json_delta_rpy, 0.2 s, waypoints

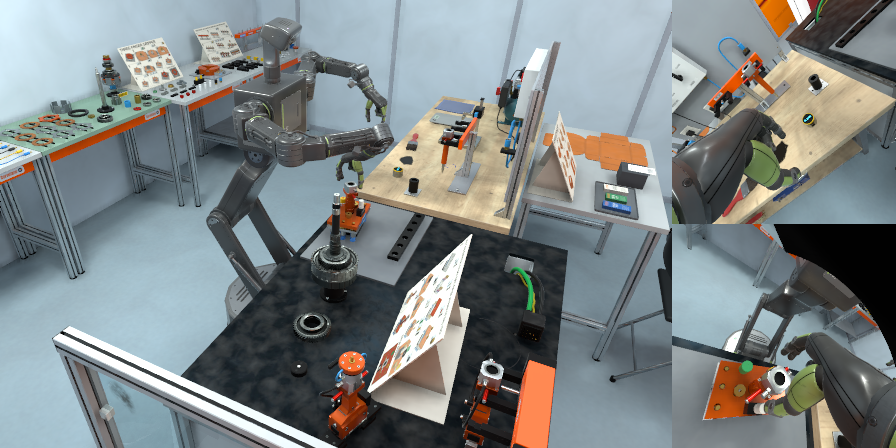R 423 -184 1060, -2 0 -100, -94 33 1, 76, tips 15 1 125, 23 92 126, 6 92 125, -10 40 66, -21 39 60. L 316 398 1067, 0 0 -100, -99 17 0, 34, tips 15 -13 124, 15 -80 125, 6 -43 74, -10 -40 66, -21 -39 60. Base. Camera 940 -1587 1834, -31 78 -54, 92 39 3

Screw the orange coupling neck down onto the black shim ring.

{"right": {"position": {"x": 0.0, "y": 0.0, "z": -25.0}, "rotation": {"roll": -0.2, "pitch": 0.0, "yaw": 0.0}, "thumb": {"thumb_x": -0.1, "thumb_y": 0.6, "thumb_z": -0.1}, "index": {"index_x": 0.0, "index_y": 0.2, "index_z": 0.0}, "middle": {"middle_x": 0.0, "middle_y": -0.4, "middle_z": 0.0}, "ring": {"ring_x": -0.1, "ring_y": 1.0, "ring_z": -1.2}, "little": {"little_x": 0.3, "little_y": 0.0, "little_z": 0.0}}, "left": {"position": {"x": 0.3, "y": -0.6, "z": -1.1}, "rotation": {"roll": -0.5, "pitch": 0.0, "yaw": -0.1}, "grip": 0.34, "thumb": {"thumb_x": 0.4, "thumb_y": -0.2, "thumb_z": 0.0}, "index": {"index_x": 0.6, "index_y": 0.5, "index_z": -0.5}, "middle": {"middle_x": 0.0, "middle_y": -0.1, "middle_z": 0.4}, "ring": {"ring_x": -0.1, "ring_y": -0.3, "ring_z": 0.0}, "little": {"little_x": 0.4, "little_y": 0.0, "little_z": -1.1}}, "base": {"forward": 0.0, "left": -0.2, "turn_left": 0.0}}
